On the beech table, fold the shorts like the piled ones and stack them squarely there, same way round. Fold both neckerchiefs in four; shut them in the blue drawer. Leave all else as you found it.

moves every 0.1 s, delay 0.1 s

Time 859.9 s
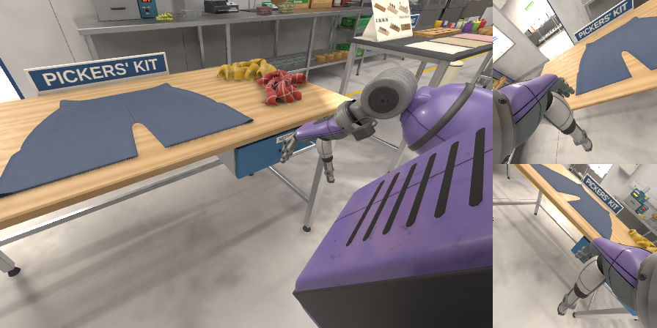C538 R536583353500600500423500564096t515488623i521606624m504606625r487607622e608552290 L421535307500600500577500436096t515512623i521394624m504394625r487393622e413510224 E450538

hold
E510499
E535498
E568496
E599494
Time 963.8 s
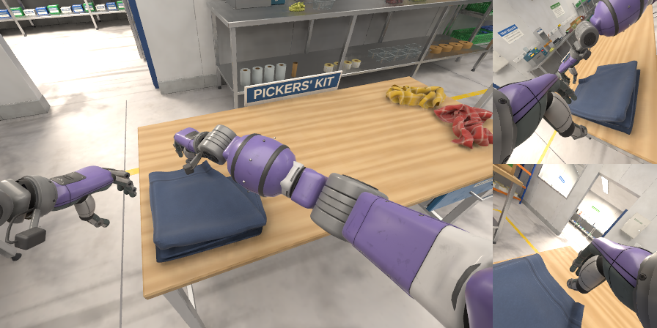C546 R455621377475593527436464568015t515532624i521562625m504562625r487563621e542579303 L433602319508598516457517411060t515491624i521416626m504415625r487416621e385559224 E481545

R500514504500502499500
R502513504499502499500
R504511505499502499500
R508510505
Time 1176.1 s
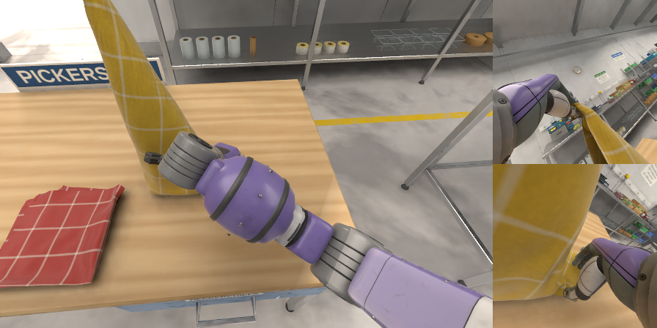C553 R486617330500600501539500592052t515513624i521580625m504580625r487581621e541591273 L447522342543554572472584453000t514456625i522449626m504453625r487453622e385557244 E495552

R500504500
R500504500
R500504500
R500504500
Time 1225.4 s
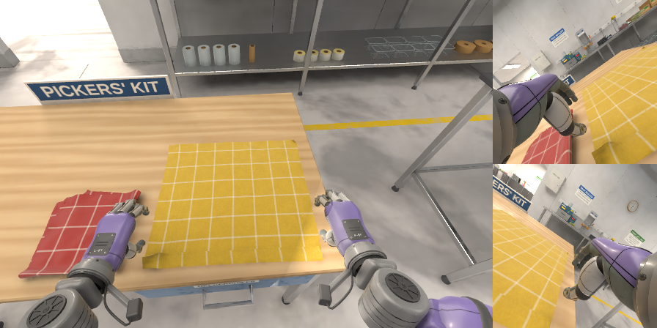C553 R545623308497589545495455589052t515514624i521580625m504580625r487581622e609578222 L443623302499589546502546411052t515487624i521420626m504420625r487419622e392573206 E495552

R494502538482500499500 L503503539482499499500
R494503536482500499500 L503503538483499499500
R494504532483500500500 L503503534483499499500
R494507527484501500500 L503506529484499499500
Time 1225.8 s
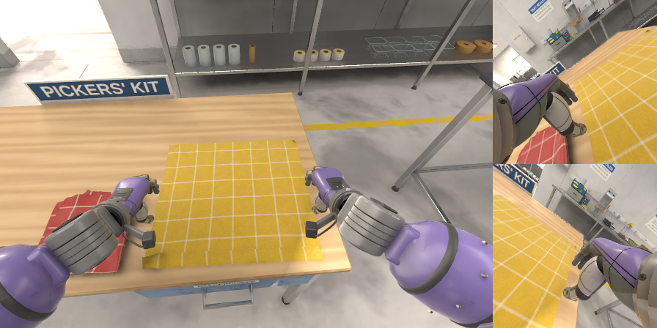C553 R542625323499598521494479598052t515514624i521580625m504580625r487581622e605583243 L445625318499598521504522402052t515487624i521420626m504420625r487419622e395579228 E495552

R496518521488500500500 L502518522488499499500
R497529515492500500500 L502530516492499499500
R499532509495500500500 L501531510496500500500
R499526506497500500500 L501525507498500500500e508505507
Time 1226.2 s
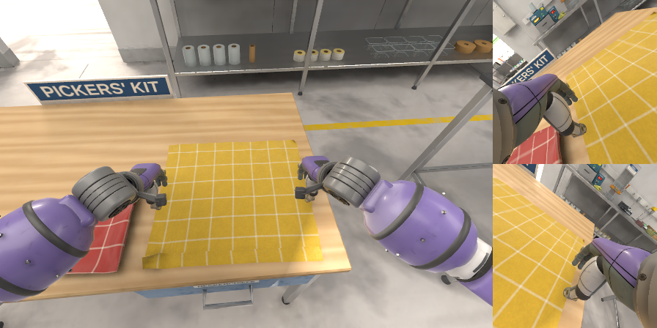C553 R541630331500600504494496600052t515514624i521580625m504580625r487581622e598586254 L445630326499600504506504400052t515487624i521420626m504420625r487419622e401583240 E495552

R500515503 L500515504499500500500
R500505501
hold
hold
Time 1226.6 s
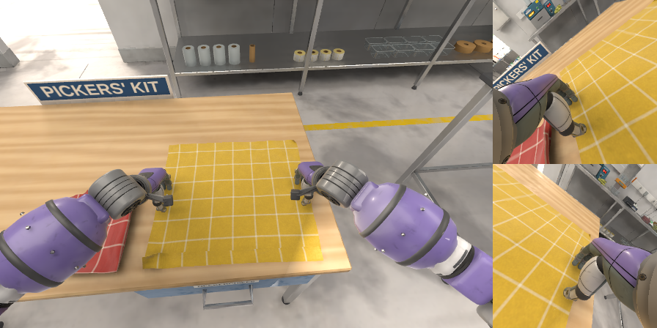C553 R540639334500600500494500600052t515514624i521580625m504580625r487581622e595588255 L446639329499600500506500400052t515487624i521420626m504420625r487419622e403584243 E495552

hold
hold
R500502500 L500502500
R500503500 L500504499
R500504499 L500504499
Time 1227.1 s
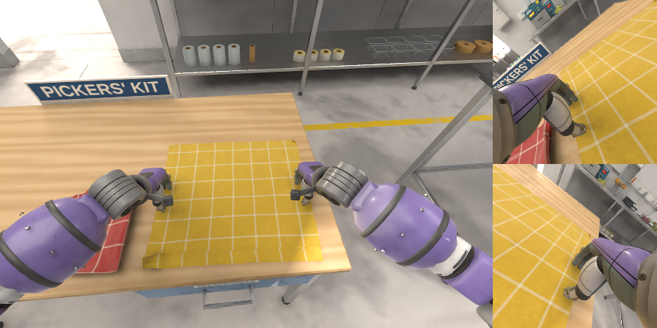C553 R540639334500600500494500600052t515514624i521580625m504580625r487581622e595588255 L446639329499600501506501400052t515487624i521420626m504420625r487419622e403584243 E495552

R500504500 L500504500
R500504500 L500504500
R500504500 L500504500
R500504500 L500504500
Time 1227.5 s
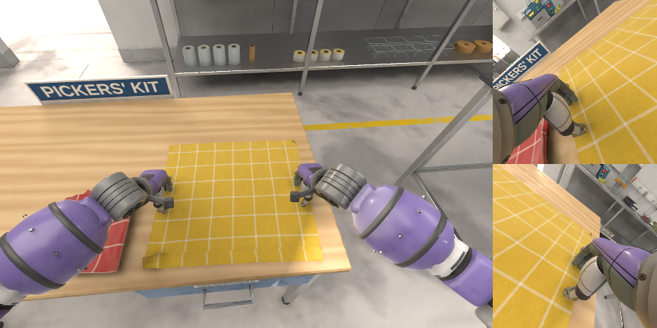C553 R540641334500600500494500600052t515514624i521580625m504580625r487581622e595588254 L446641329499600501506501400052t515487624i521420626m504420625r487419622e403585242 E495552

R500504500 L500504500
R500505499 L500505500
hold
Li500499499
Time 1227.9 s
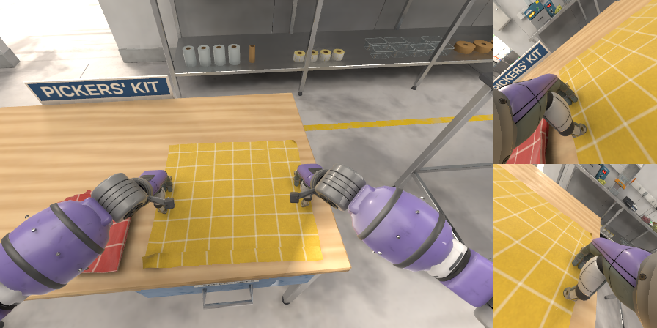C552 R540642334500600501494499600052t515514624i521580625m504580625r487581622e594589255 L446642329500600501506501400052t515487624i521421626m504420625r487419622e404585243 E495552

Rt500499501
hold
Rm501501501 Li500499500
R500505500 Lt501499501i500500501m500499501
hold
Rt500502500i500497500m500498500r500497500 L500504499t501496500i500503500m500502500r500503500
R500504499t500505500i500495500m500495500r500495500 Lt500495500i500505500m500505500r500505500
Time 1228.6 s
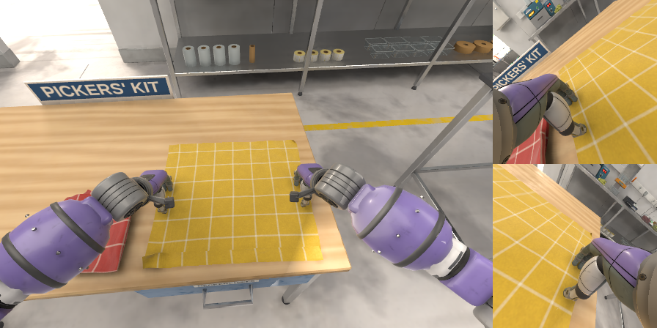C552 R540641334500600500494500600052t515513625i521580625m504580625r487581622e594589255 L446641329499600501506501400052t515487625i521419626m504420625r487419622e404585243 E495552

Rr500495500 Li500505500r500505500
Ri500495500m500495500r500495500 L500503500t500495500i500505500m500505500r500505500
Rt501505500i500495500m500496500r500495500 Li500505500m500505500r500505500
Ri500495500m500496500r500495500 Lt501495500i500505500m500505500r500506500
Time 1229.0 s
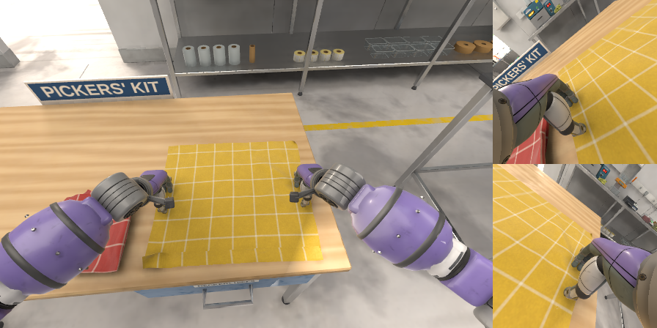C552 R540641334500600500494500600046t514515625i521576625m504576625r487576622e594589255 L446641329500600501506501400047t514486625i521424626m504424625r487424622e404585243 E495552

R500503500t501505500i500495500m500496500r500495500 Lt501495500i500505500m500505500r500506500
Rt501506500i500495500m500496500r500495500 L500504500499500500500t501494500i500505500m500505500r500506500
Ri500495500m500496500r500495500 Li500506500m500505500r500506500
R500504500t500506499i500495500m500496500r500495500 Lt500494500i500506500m500505500r500506500
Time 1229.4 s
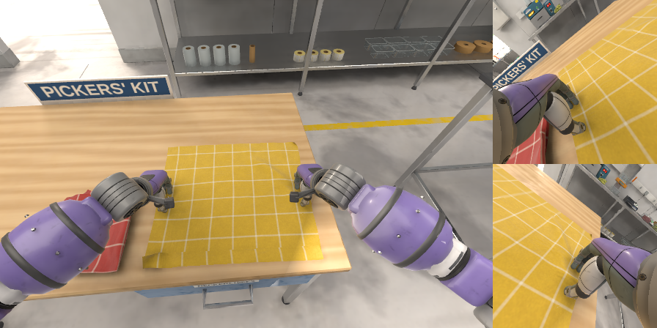C552 R540641334500600500494500600038t515517625i521569625m504570625r487569622e594589255 L446641329500600500506500400037t515483625i521429626m504431625r487432622e404585243 E495552

Rt500507499i500495500m500496500r500495500 L500504499500500500500t500494500i500506500m500505500r500506500
Ri500495500m500496500r500495500 Lt500494500i500506500m500505500r500506500
Rt500505500i500495500m500496500r500495500 Lt500493500i500506500m500505500r500506500
Rt500504500i500495500m500496500r500495500 Lt500492499i500507499m500505500r500506500
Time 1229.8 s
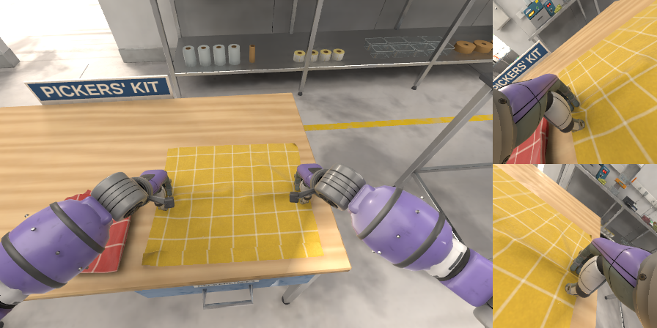C552 R540641334499600500494500600027t515523624i521564625m504565625r487562622e594589255 L446641329500600501506501400026t515478625i521435626m504438625r487440622e404585243 E495552

Rt500504500i500494500m500496500r500495500 Lt500492499i500507499m500505500r500506500
R501505499t500505500i500494500m500496500r500495500 Lt500492499i500506500m500505500r500506500
Rt500505500i500494500m500496500r500495500 L499503500i500505500m500505500r500506500
Rt500505500i500494499m500496500r500494500 Lt501493500i500505500m500505500r500506499
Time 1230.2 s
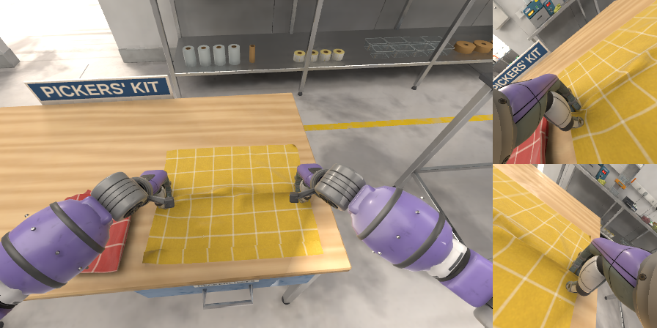C552 R540641334499600501494499600017t515527624i521558626m504560625r487556622e594589255 L446641329500600500506500400014t514472625i521443625m504444625r487448622e404585243 E495552

Rt500505500i500494499m500496500r500494500 L500504499t500495500i500506500m500505500
R501504499t500505500i500494499m500496500r500494500 Lt500495500i500505500m500505500
Rt500505500i500496500m500495500 Lt500493500i500506499m500505500
Rt500506500i500496500m500495500 Lt500496500i500504499m500502500
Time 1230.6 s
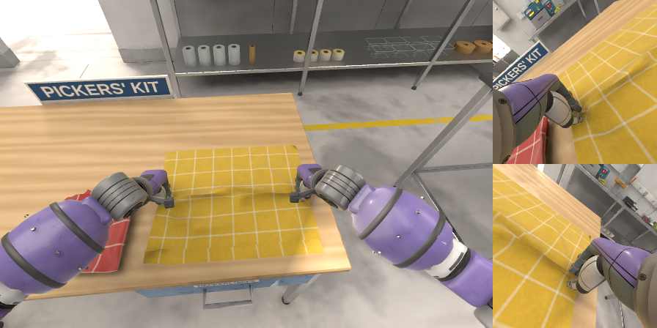C552 R540641334499600500494500600007t515531624i521551625m504555625r487549622e594589255 L446641329500600501506501400003t515467625i521448626m504449626r487453621e404585243 E495552

Rt500502500i500496499m500495500 L500505499t502481494i499512496m501506497
Rm500495500 Lt504466485i498519491m501511494
Rt501511497i499494498m500498499 Lt506457476i497525486m501514492
Rt502526491i498486494m500495497 Li497524487
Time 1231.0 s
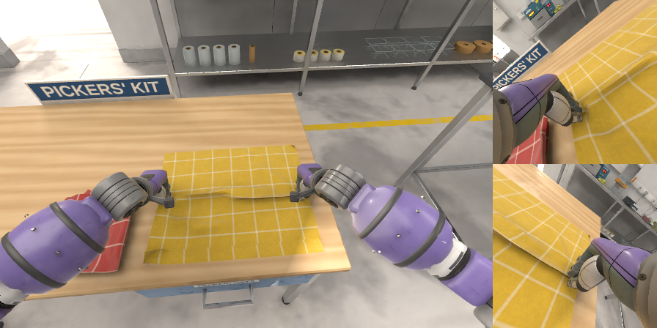C552 R540641334499600500494500600002t515532625i522549625m504550625r487547622e594589255 L446641329500600501506501400000t515466625i521451625m504450626r487453621e404585243 E495552

Rt505540481i497479489m501492494 Lt506458477
Rt506542478i498475487m501490494 L500504499
hold
hold
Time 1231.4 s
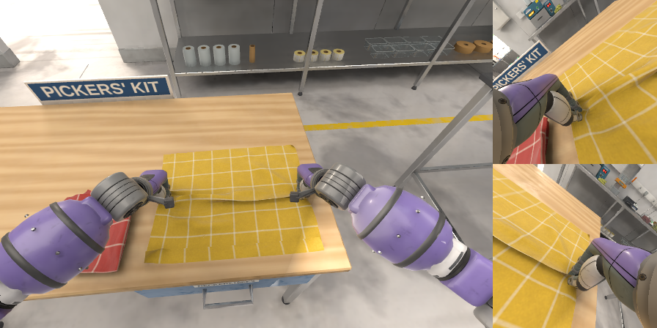C552 R540641334500600500494500600000t516536624i520549625m507549625r487547622e594589255 L445641329499600501506501400000t515464625i521451625m505451625r487453621e404585243 E495552

hold
R499499499 L500499499
R499493499499500500500 L500493499
R500485500 L500485500
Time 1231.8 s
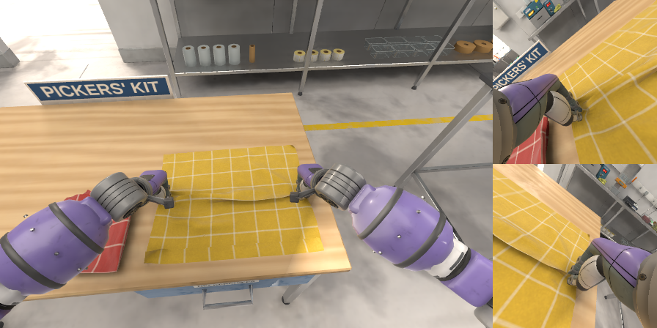C553 R540641333500600500494500600000t516536624i521549625m508549625r487547622e594588254 L446641328500600500506500400000t515464625i521451625m505451626r487453621e404585242 E495552

R500479501 L500479500
R500473501 L500473500
R501469501 L500470500499500500500
R501468501500501499500 L500468500
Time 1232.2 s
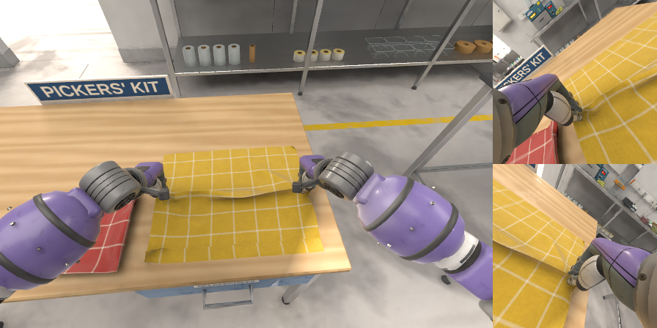C553 R540631334500600500494500600000t516536624i521549625m508549625r487547622e596587256 L446631329500600500506501400000t515464625i521451625m505451626r487453621e402583243 E495552

R500468501 L500468500
R500468500500500500500 L500468500
R500468501501499500500 L500468500501500499500
R500468501502499500500 L500467500502500500500e493488507
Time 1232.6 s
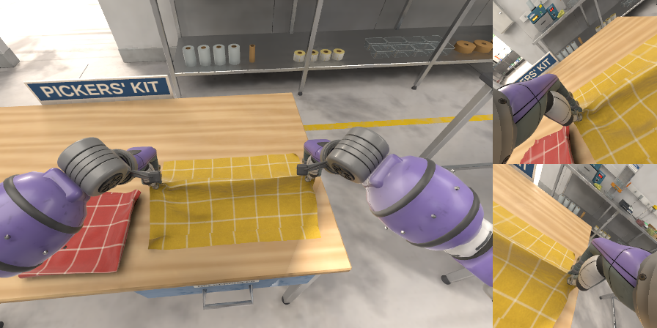C553 R540617334500600500495500600000t516536624i521549625m508549625r487547622e597584260 L446617329500600500506500400000t515464625i521451625m505451626r487453621e399579246 E495552

R500468501502500500500 L500468500
R500467501 L500468500502500500500
R500467502502500500500e503489514 L500468500
R500468503 L500468501502499500500
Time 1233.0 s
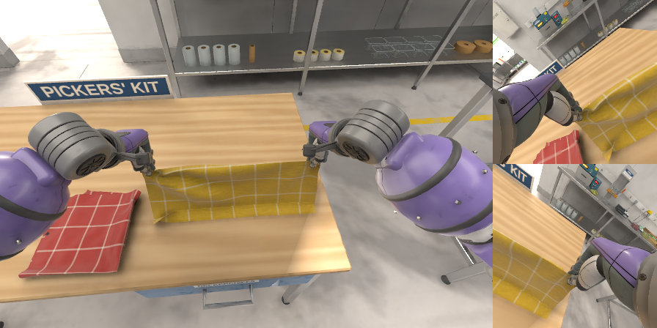C553 R540603335500600503494497600000t516536624i521549625m508549625r487547622e598581264 L446604329500600503506503400000t515464625i521451625m505451626r487453621e397575249 E495552

R500469503503499500500 L500468502503499500500
R499469507504499501500 L499469505504500500500
R499471509504499500500 L499471508504500500500
R499474511504500500500 L499474510504499501500
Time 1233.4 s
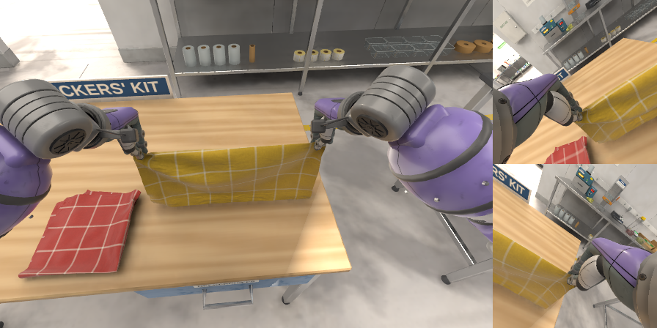C553 R540590337500600508493492599000t516536624i521549625m508549625r487547622e599576269 L445590330500600508507508401000t515464625i521451625m505451626r487453621e396572253 E495552

R499479511503500500500 L500479511503500501500
R500484510503500501500 L499483510503500500500
R500488508 L499488507
R500494504501500500500 L500494503
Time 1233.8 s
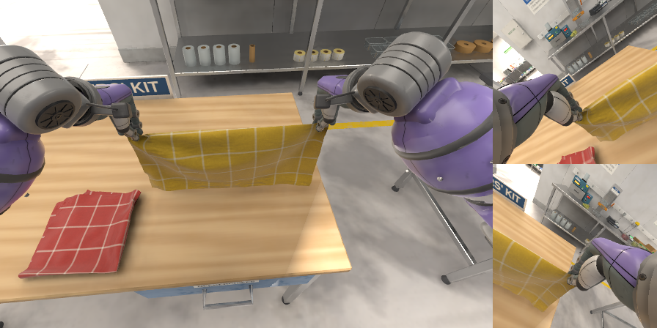C553 R540581341499599513493487599000t516536624i521549625m508549625r487547622e597574274 L445581335499599513507513401000t515464625i521451625m505451626r487453621e397569257 E495552

L500498501501500500500
hold
hold
hold
